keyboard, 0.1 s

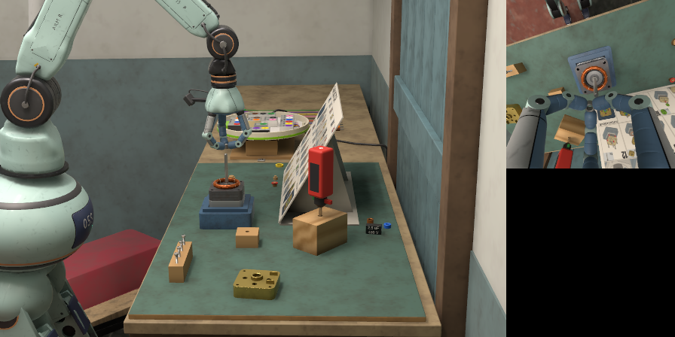R -75 496 1777, 0 100 -1, 75 0 66, 9, tips 0 -14 132, 11 5 132, -10 6 132. Base. Camera 693, -1 29 96, 100 2 0

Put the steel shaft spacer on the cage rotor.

> f3 w2 x9
